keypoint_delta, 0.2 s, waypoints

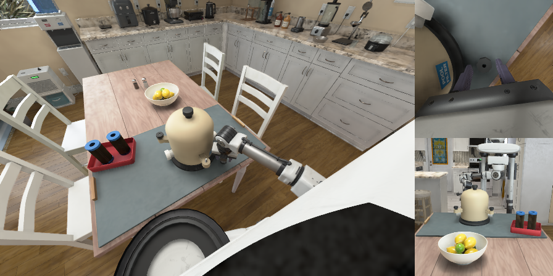R 84 598 383, 6 98 21, 97 -1 -23, 52. Base. Head -27 49. Camera 651, 0 75 66, 100 0 0

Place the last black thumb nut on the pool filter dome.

R500516500500499499500499501 B500500500 E500500
